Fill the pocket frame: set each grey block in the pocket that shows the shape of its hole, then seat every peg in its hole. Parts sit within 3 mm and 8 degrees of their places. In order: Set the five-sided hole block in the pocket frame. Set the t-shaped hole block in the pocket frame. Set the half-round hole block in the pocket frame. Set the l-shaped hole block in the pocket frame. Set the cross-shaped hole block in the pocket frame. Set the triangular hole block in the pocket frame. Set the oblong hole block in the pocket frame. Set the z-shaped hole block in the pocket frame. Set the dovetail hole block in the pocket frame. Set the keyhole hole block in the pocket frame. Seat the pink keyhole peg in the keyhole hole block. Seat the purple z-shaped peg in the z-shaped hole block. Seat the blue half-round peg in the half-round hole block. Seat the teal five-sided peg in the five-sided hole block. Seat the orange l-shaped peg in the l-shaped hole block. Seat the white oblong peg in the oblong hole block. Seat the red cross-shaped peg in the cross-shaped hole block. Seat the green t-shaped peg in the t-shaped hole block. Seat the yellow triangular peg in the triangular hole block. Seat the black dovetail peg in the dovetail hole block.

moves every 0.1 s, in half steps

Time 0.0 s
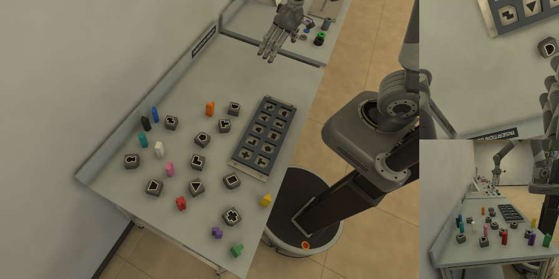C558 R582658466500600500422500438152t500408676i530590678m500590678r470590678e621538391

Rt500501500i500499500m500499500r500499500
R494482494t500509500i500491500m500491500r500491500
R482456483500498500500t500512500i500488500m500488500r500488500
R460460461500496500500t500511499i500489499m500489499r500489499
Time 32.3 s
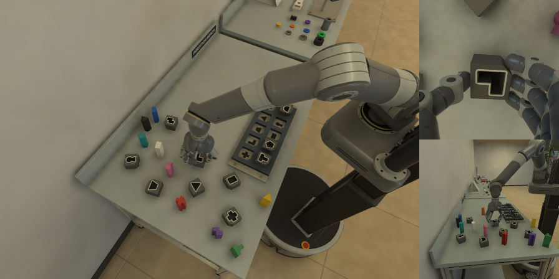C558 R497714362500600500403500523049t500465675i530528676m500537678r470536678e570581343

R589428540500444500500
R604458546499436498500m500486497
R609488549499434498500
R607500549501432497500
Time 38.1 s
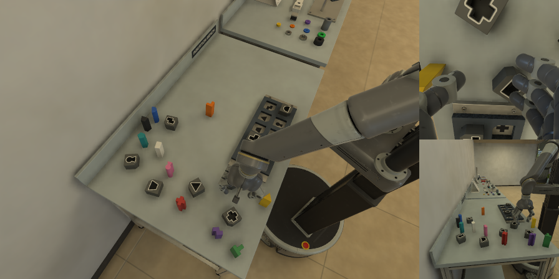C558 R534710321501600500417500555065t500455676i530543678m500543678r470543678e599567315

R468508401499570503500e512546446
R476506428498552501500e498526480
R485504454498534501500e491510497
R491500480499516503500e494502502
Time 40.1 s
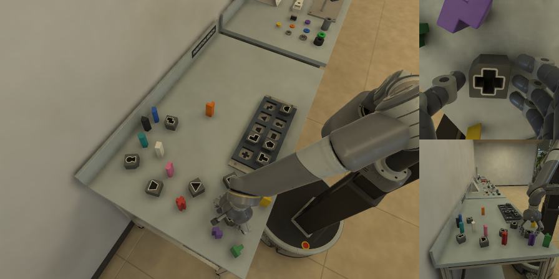C558 R528721303500600500448500585064t500455676i530543678m500543678r470543678e592578310

Rt500512500i500488500m500488500r500488500
Rt500504499i500498499m500498499r500498499
Rt500509498i500496499m500495499r500496499
Rt500516496i500493498m500492498r500494498
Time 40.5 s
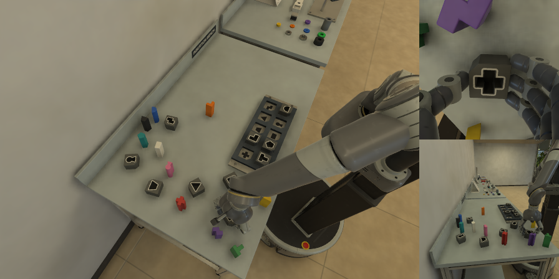C558 R528721303500600500448500585050t500463676i530536678m500536678r470535678e592578310

R500496500t500518495i500490498m500490498r500491498
R504472511500496500500t500518495i500490498m500489498r500490498
R508440531500492500500i500489498m500488498
R519424563500488500500
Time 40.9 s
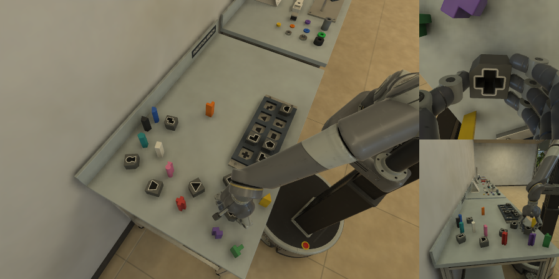C558 R529713307500600499444500583049t500464675i530535678m500536678r470534678e594572313

R528428592500480500500
R532456610499476498500
R532486616501476497500
R532500618501474497500
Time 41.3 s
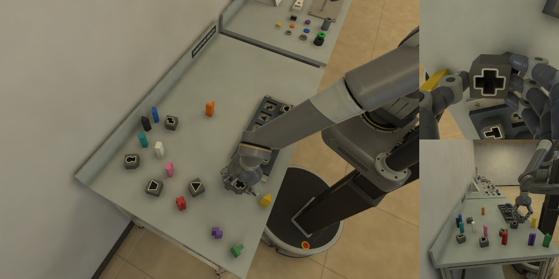C558 R536705331500600499430500572048t500464675i530535678m500535678r470534678e596558329

R534500615502474499500
R534498617502476499500
R534498615500476500500
R531500608499476498500e494484565
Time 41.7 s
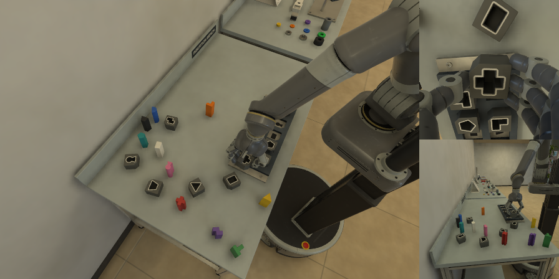C558 R543705357499600499418500557048t500464675i530535678m500535678r470534678e594552346

R527502596501480497500
R521524571502486499500
R512550542502490499500
R507544521
